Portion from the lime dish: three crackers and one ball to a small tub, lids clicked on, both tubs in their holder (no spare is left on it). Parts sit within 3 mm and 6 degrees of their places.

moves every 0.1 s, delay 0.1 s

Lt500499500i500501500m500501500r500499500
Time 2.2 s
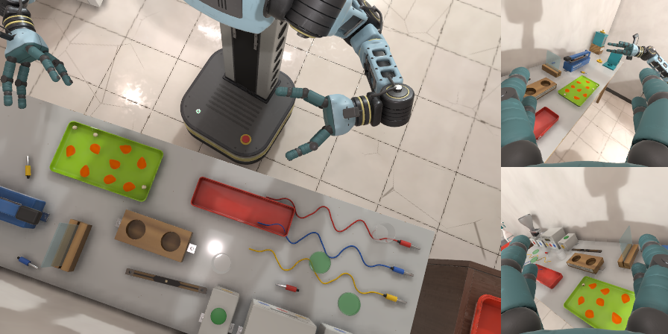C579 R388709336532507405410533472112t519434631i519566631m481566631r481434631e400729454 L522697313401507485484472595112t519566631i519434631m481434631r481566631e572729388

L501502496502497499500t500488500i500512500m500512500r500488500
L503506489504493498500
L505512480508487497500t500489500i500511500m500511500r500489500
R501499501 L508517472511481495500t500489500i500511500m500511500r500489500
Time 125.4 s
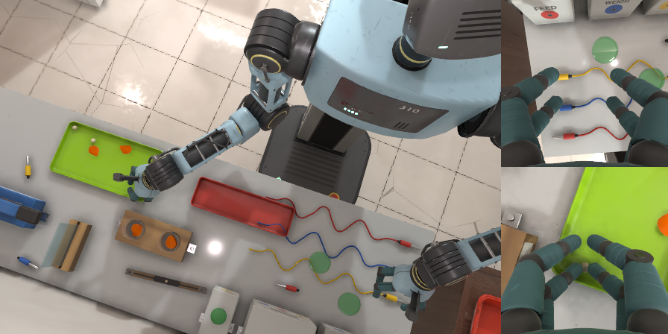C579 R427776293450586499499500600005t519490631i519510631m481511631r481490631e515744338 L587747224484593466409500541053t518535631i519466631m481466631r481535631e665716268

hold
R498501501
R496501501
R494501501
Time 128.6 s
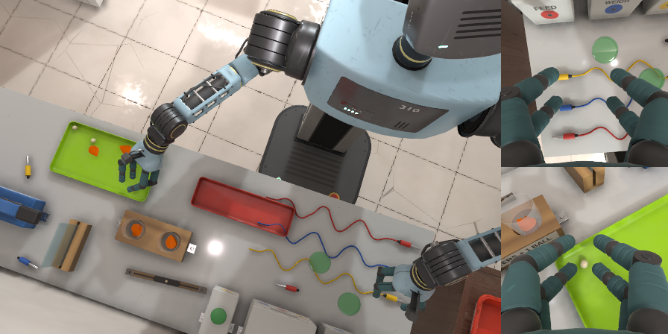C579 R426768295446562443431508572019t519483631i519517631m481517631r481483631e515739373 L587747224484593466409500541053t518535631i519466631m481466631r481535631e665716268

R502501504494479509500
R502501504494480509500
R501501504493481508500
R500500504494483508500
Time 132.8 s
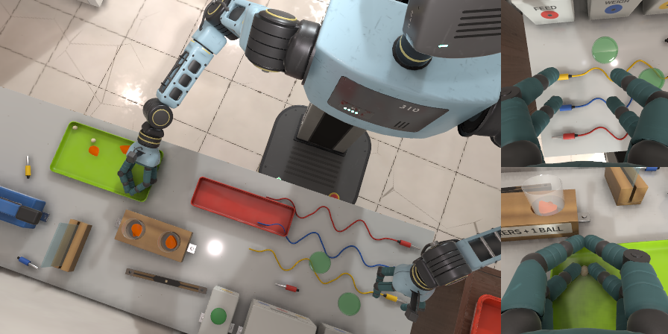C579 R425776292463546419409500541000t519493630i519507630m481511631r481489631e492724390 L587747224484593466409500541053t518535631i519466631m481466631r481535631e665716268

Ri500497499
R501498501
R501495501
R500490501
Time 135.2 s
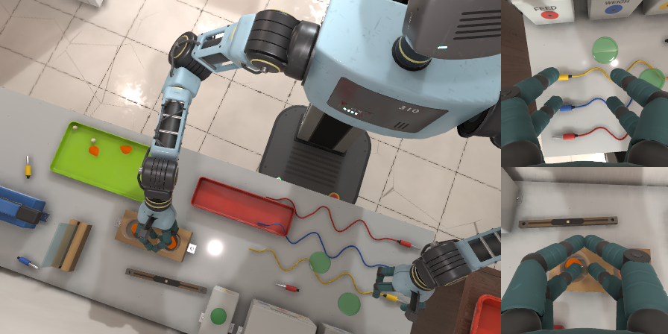C579 R446754254482577439404499527000t519493630i519507630m481511631r481489631e470726363 L587747224484593466409500541053t518535631i519466631m481466631r481535631e665716268

R505519496
R502513500
hold
hold
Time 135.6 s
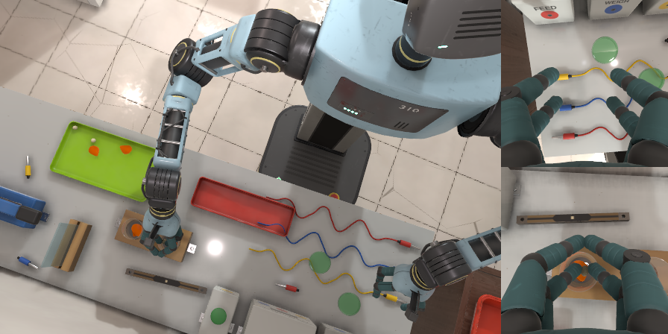C579 R448761252484579440404500526000t519493630i519507630m481511631r481489631e470726360 L587747224484593466409500541053t518535631i519466631m481466631r481535631e665716268

hold
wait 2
Rt500499500i500500499m500497498r500503499
Rt500493500i500506500m500502499r500498499
Rt500490501i500510501m500505500r500494500
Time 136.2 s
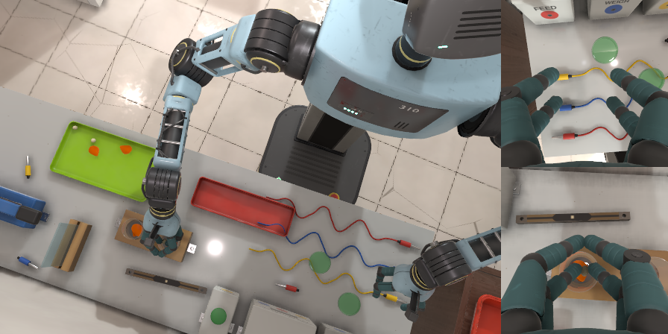C579 R448761252484579440403500526000t519493630i519507630m481512631r481489631e470726360 L587747224484593466409500541053t518535631i519466631m481466631r481535631e665716268

Rm500505500r500494500
Rr500495500
Rt500498500
Rr500499500
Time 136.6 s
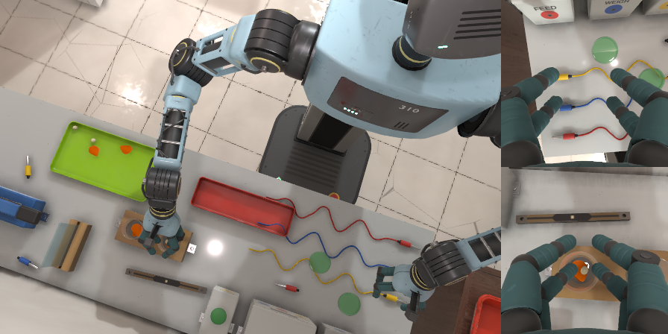C579 R448761252484579440403500526017t519483631i519516631m481517631r481483631e470726360 L587747224484593466409500541053t518535631i519466631m481466631r481535631e665716268

hold
hold
hold
hold
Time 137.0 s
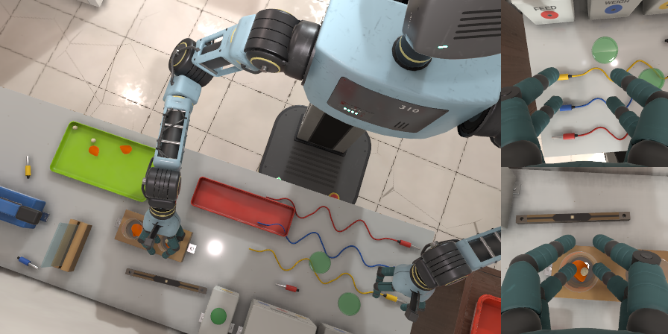C579 R448761252484579440403500526018t519483631i519517631m481517631r481483631e470726360 L587747224484593466409500541053t518535631i519466631m481466631r481535631e665716268

R496491508500503500500t500502499i500496499m500496499r500503499
R490483516500507499500t500504499i500494498m500494498r500505499
R483481524501513499500t500502499i500497499m500497499r500502499
R479485530502518498500t500502500i500496499m500496499r500504499
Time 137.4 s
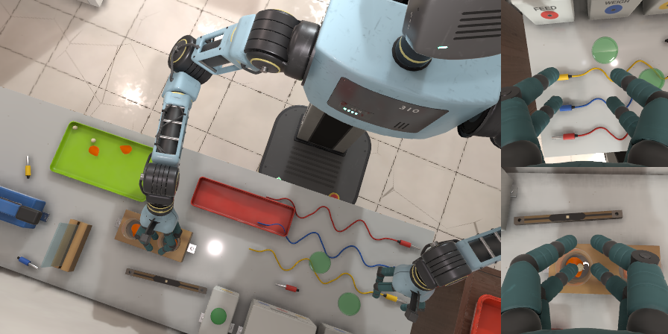C579 R446757255482579441405501531012t519485630i519513630m481514630r481485630e470726362 L587747224484593466409500541053t518535631i519466631m481466631r481535631e665716268

R474489537502521498500t500500501i500499500m500499500r500501500
R469492543502522498500t500501499i500497499m500497499r500503499
R464495549502521498500t500499500i500503501m500502501r500499501
R461497553503519499500t500499500e509496524
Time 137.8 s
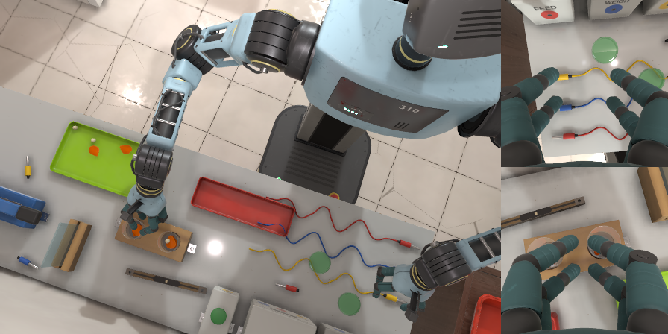C579 R436754268470581449415503553009t519486630i519511630m481512630r481487630e472725368 L587747224484593466409500541053t518535631i519466631m481466631r481535631e665716268

R460498555503517499500t500499501e509495524
R460499555502516499500m500502501e510496522
R460500554502516499500e511497519
R460502554502517499500e510498515
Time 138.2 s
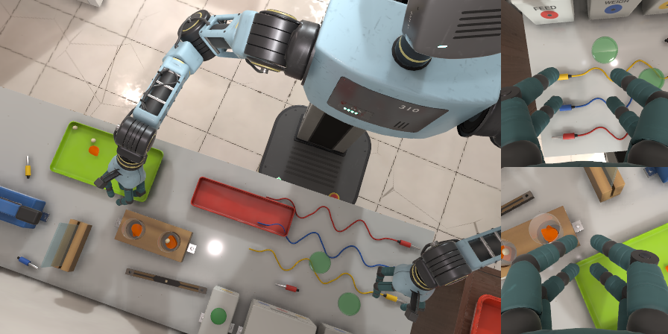C579 R421753287463582457428503569013t519485631i519514631m481514631r481486631e476724376 L587747224484593466409500541053t518535631i519466631m481466631r481535631e665716268

R460504554502519499500e508499511
R461508554503520499500e507500508
R462512553503522498500e505501504
R463516551503523498500e503501501
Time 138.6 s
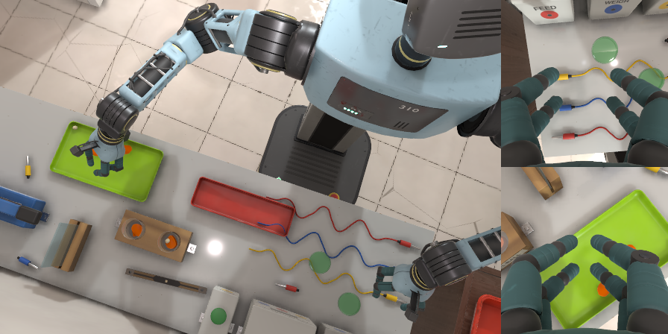C579 R405756308455584470448502585013t519485631i519514631m481514631r481486631e480724381 L587747224484593466409500541053t518535631i519466631m481466631r481535631e665716268

R466521546503523498500e501502497
R471525540503523499500e499504494
R477525532502520499500
R484522524502516499500
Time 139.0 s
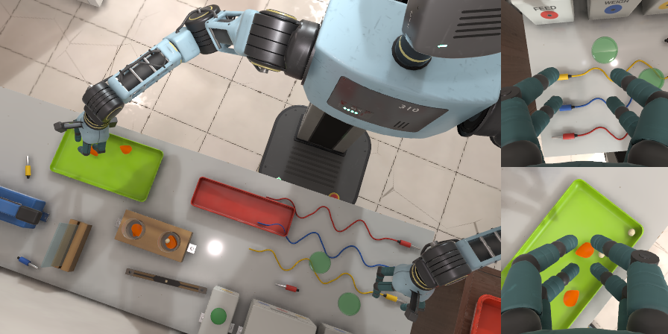C579 R394764323451586485472501596013t519485631i519514631m481514631r481486631e479725380 L587747224484593466409500541053t518535631i519466631m481466631r481535631e665716268

R491514514
hold
hold
hold
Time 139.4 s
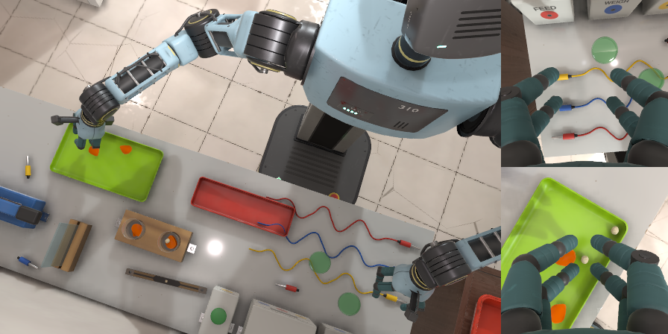C579 R392767327451587490480500598013t519485631i519514631m481514631r481486631e479725379 L587747224484593466409500541053t518535631i519466631m481466631r481535631e665716268

R498509500500501500500
R496518500500502500500
R496522500
R498518500t500505500i500496500m500495500r500504500
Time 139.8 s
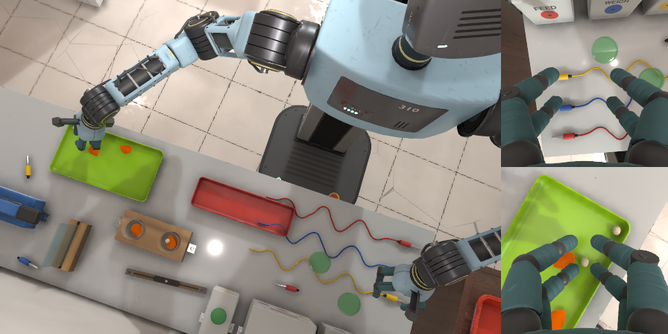C579 R390773326451587491481500598013t519485631i519514631m481514631r481486631e479726377 L587747224484593466409500541053t518535631i519466631m481466631r481535631e665716268

R500512500
Rt500503500i500498500m500498500r500502500
R501502501t500503499i500495498m500494498r500505498
Rt500501500i500500501m500499500r500499500
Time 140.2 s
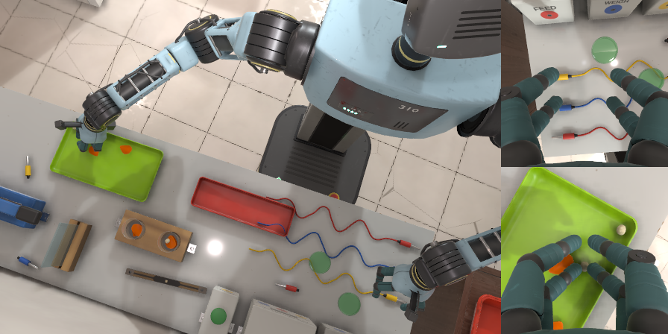C579 R390776326451587491482500598006t519490631i519511631m481511631r481489631e479727376 L587747224484593466409500541053t518535631i519466631m481466631r481535631e665716268

Rt500503499i500496499m500495498r500504499
Ri500497499
R499499500t500502499r500504499
R496499500t500499501i500501501m500502501r500499501
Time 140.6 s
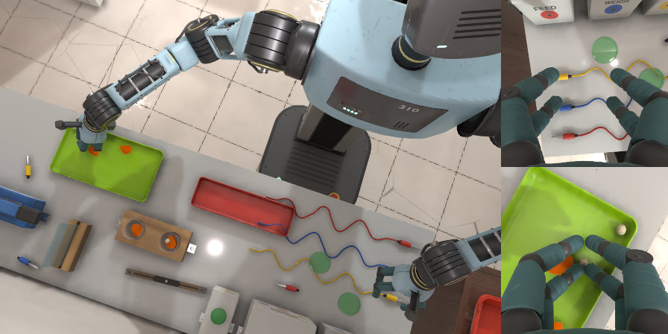C579 R390776326451587491482500598000t519492630i519508630m481507630r481492630e479727376 L587747224484593466409500541053t518535631i519466631m481466631r481535631e665716268

R494499499t500498501
R493499499
R493499499
R493499499
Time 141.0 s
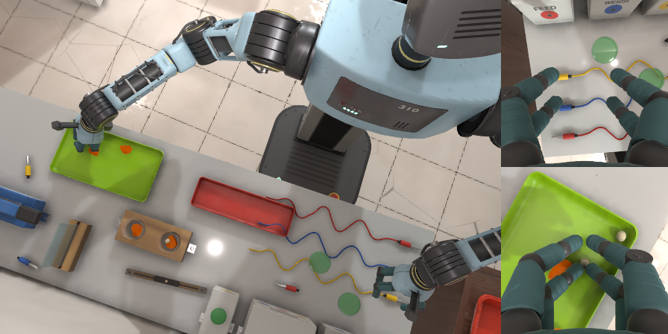C579 R388776326451587491481500598003t519491631i519510631m481509631r481491631e478727375 L587747224484593466409500541053t518535631i519466631m481466631r481535631e665716268

R493499499
R494498499t500495500i500505500m500506500r500495500e493495498
R497492500
R501486501r500495500
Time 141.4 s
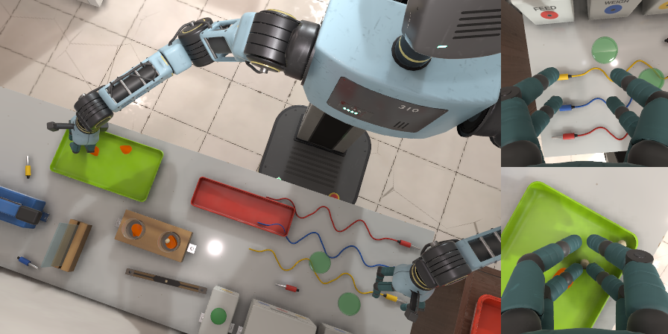C579 R385775325451587491482500598009t519487631i519512631m481512631r481488631e475725373 L587747224484593466409500541053t518535631i519466631m481466631r481535631e665716268

R505478502
R507475502
R506481502
hold
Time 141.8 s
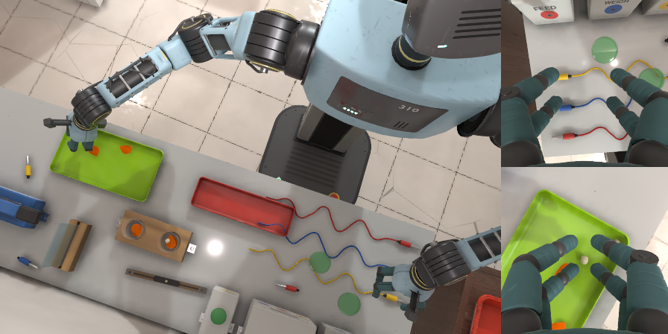C579 R387768326451587491482500598013t519486631i519515631m481515631r481485631e476724376 L587747224484593466409500541053t518535631i519466631m481466631r481535631e665716268

hold
R501499500
hold
R502499500500500501500t500497500i500502500m500502500r500498500
R503500500500503505500
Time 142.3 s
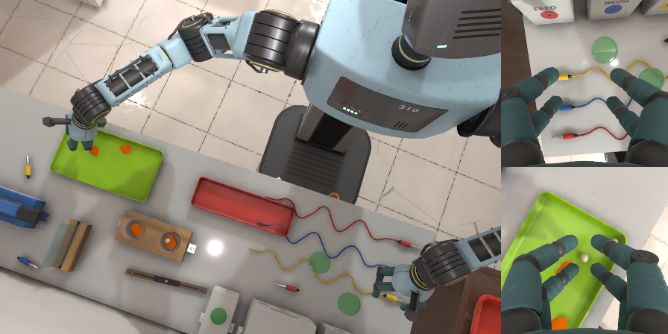C579 R387767326451587491482500598013t519486631i519515631m481515631r481485631e476724376 L587747224484593466409500541053t518535631i519466631m481466631r481535631e665716268

R504500500501507509500t500498500i500502500r500498500
R505501500501510513500
R506500499501512516500
R506501499501513517500e518513497
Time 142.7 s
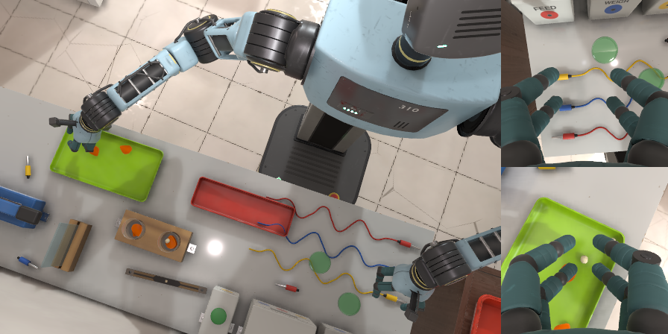C579 R388768326439579498492497600018t519483631i519517631m481517631r481483631e481728375 L587747224484593466409500541053t518535631i519466631m481466631r481535631e665716268

R506501498500513518500
R506501498500513517500
R506501498500513518500
R506500498501514518500e520518480
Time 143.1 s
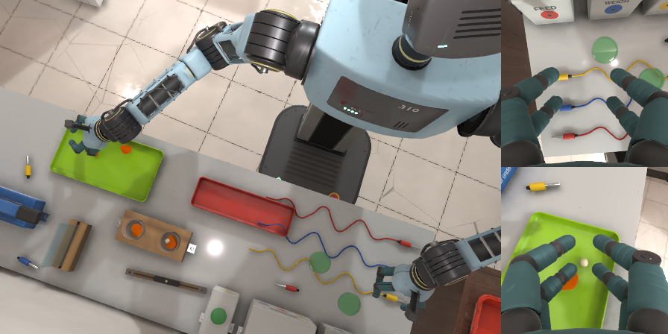C579 R389768325426566507507497600018t519483631i519517631m481517631r481483631e485732374 L587747224484593466409500541053t518535631i519466631m481466631r481535631e665716268

R506501498501514518500e523520474
R506500498501512516500e523519471
R505501498501510513500e522516472
R504500499501506509500e514509480
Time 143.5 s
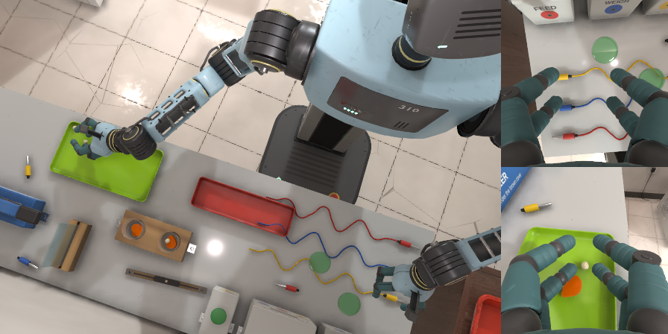C579 R391768325416550521523499597018t519483631i519517631m481517631r481483631e493738366 L587747224484593466409500541053t518535631i519466631m481466631r481535631e665716268

Re507504490
hold
hold
hold
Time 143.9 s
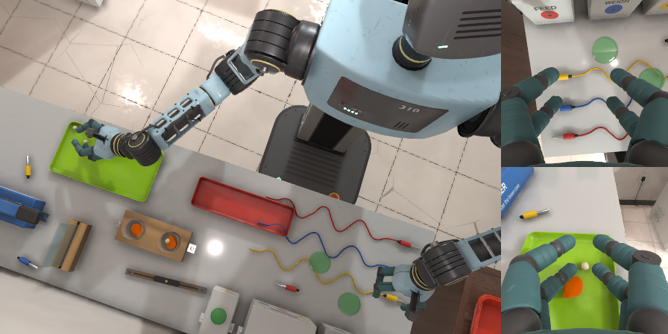C579 R391768324414545524527500596018t519483631i519517631m481517631r481483631e497741361 L587747224484593466409500541053t518535631i519466631m481466631r481535631e665716268

R492506504e499501492
R486512506e498502486
R485515506e499503484
R490515505500500499500e500503486
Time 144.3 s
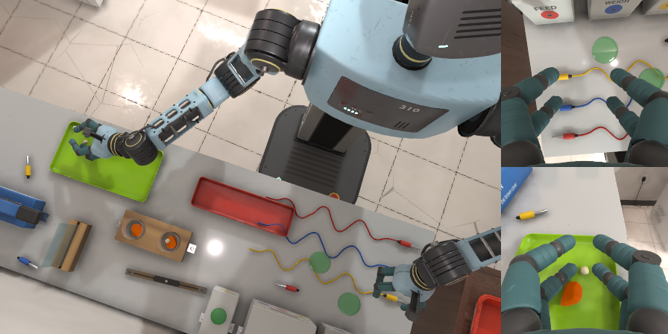C579 R388771326414545524527500596018t519483631i519517631m481517631r481483631e496741359 L587747224484593466409500541053t518535631i519466631m481466631r481535631e665716268

R495514503e502503489
R499512501e503502490
hold
R501503501
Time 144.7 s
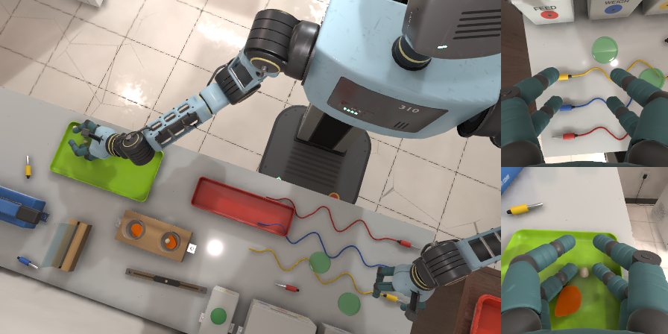C579 R386776326414546524527499596018t519483631i519517631m481517631r481483631e497742354 L587747224484593466409500541053t518535631i519466631m481466631r481535631e665716268

hold
hold
R500501501500500501500t500505500i500494500m500496500r500504500
Re504502493
Rt500505500m500496500
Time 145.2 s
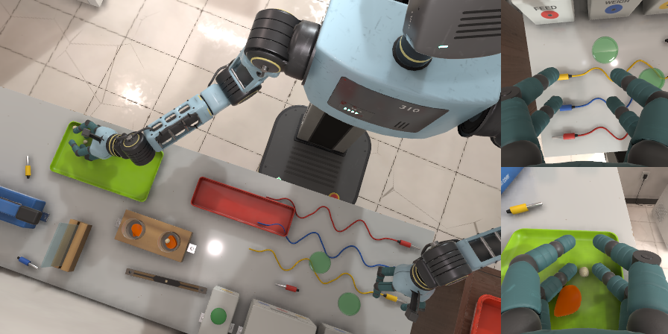C579 R386776326414545524527500596014t519485631i519515631m481516631r481484631e498742353 L587747224484593466409500541053t518535631i519466631m481466631r481535631e665716268

R501501501499500499500t500505500i500494500m500496500r500505500e506502490
Rt500505500i500494500m500495500r500505500
Rt500505500i500494500r500505500
Rt500505500i500495500m500495500r500505500
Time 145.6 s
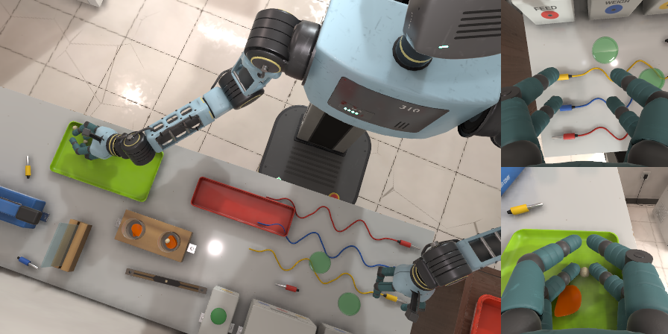C579 R386776326414545524527500596003t519490631i519509631m481513631r481488631e499742351 L587747224484593466409500541053t518535631i519466631m481466631r481535631e665716268

Rt500501500i500497499m500497499r500503499
Rt500502498i500495497m500494497r500505497
Rr500505497
hold
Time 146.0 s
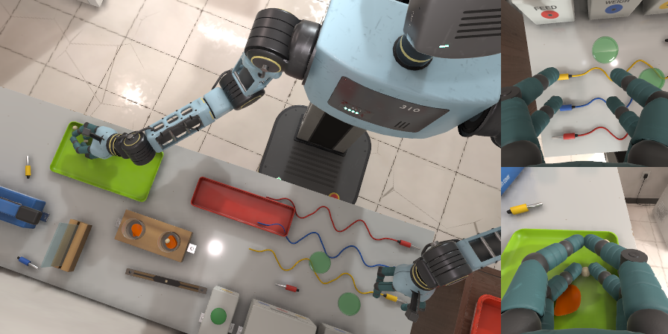C579 R386776326414545524527500596000t519493631i519506631m481512632r481490631e499743351 L587747224484593466409500541053t518535631i519466631m481466631r481535631e665716268

R500501500t500502499m500495498
R500499500
R500496500
R500491501
R500486502
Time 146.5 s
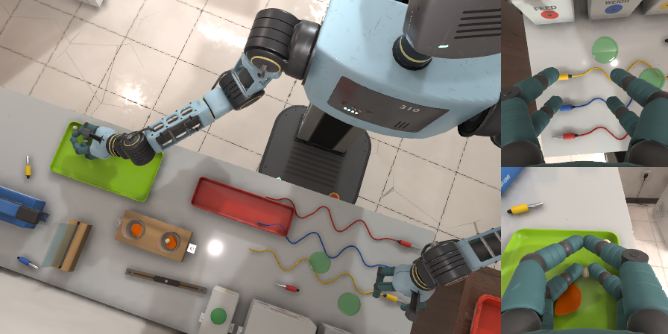C579 R386775326414546524527500596000t519492630i519505630m481511631r481490630e499743351 L587747224484593466409500541053t518535631i519466631m481466631r481535631e665716268

R501481501
R501480501
R501485500
hold
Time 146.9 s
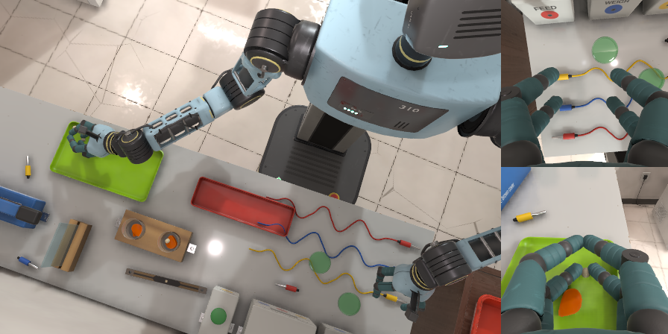C579 R386770326414546524527501596000t519492630i519505630m481511631r481490630e499743351 L587747224484593466409500541053t518535631i519466631m481466631r481535631e665716268

hold
R500499501
hold
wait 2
R503491497501495499500i500497499
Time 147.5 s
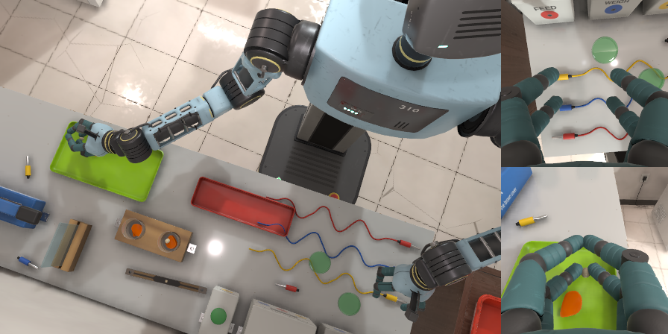C579 R386768326414546524527501596000t519492630i519505630m481511631r481490630e499743351 L587747224484593466409500541053t518535631i519466631m481466631r481535631e665716268

R506482492502490497500
R511473484503482494500e499498523
R515469478503477493500e496495529
R519469470504473492500i500497498e492493531
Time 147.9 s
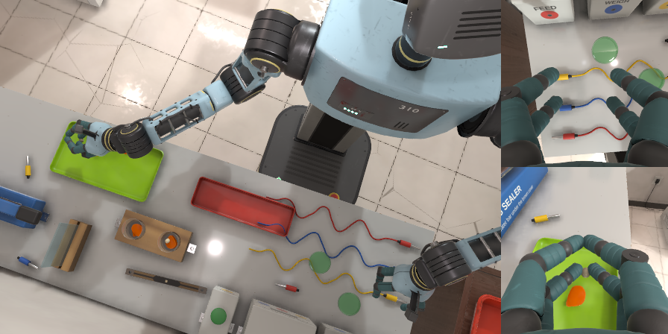C579 R389760321414550510509496599000t519492630i519506631m481511631r481490630e499742358 L587747224484593466409500541053t518535631i519466631m481466631r481535631e665716268

R522472465504471491500e489491527
R526477458504471491500e486490521
R529482453504471491500e483490515
R532488447504471491500i500496499e481492508
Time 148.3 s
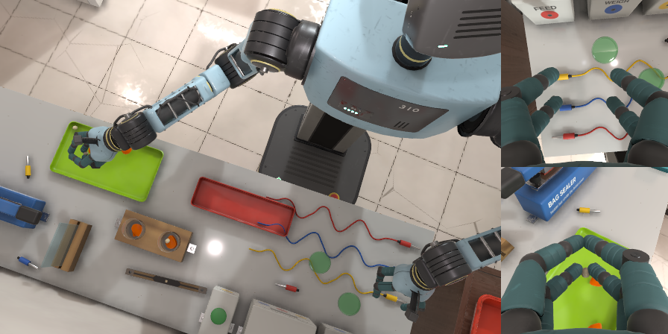C579 R398752306421559484475492596000t519493630i519506630m481511631r481490630e495739366 L587747224484593466409500541053t518535631i519466631m481466631r481535631e665716268

R535493442503471491500e479493500
R537497437503472491500e478494492
R537499436503473491500
R535501440504472491500
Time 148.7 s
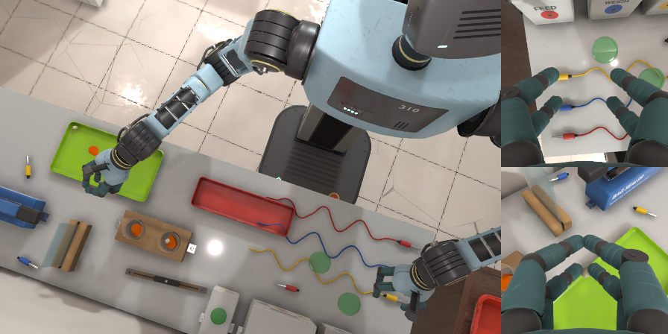C579 R409751287434567465447492584000t519493630i519506631m481511631r481490630e490737365 L587747224484593466409500541053t518535631i519466631m481466631r481535631e665716268

R531503447504471490500
R526505457503471490500
R520507466503473491500i500497498
R515511474502477493500
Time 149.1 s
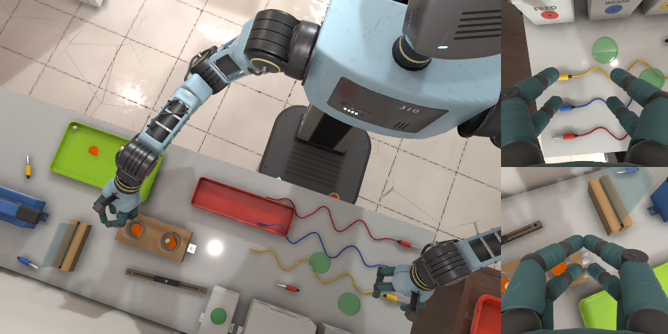C579 R420752269457575450421495561000t519493630i519506631m481511631r481490630e482735359 L587747224484593466409500541053t518535631i519466631m481466631r481535631e665716268

R511516480502483494500
R508519487501490496500
R504518493
R502513498
